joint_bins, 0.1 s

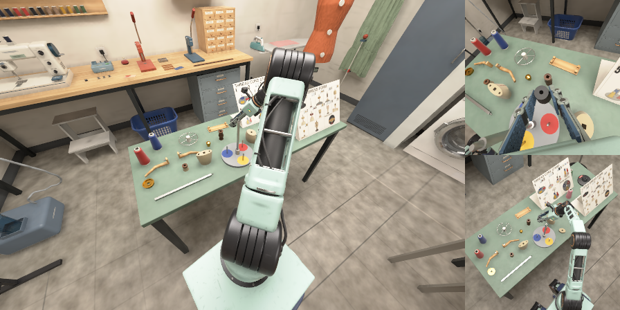R joints 55 46 7 79 -139 -56 -105, 557 -365 184, 54 32 -78, 51 -86 0, 34. Torso joints 349. Base. Camera -17 87 704, 53 -41 -74, -61 -79 0

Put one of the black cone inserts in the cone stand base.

139 129 134 136 128 131 119 0 128 128 128 128
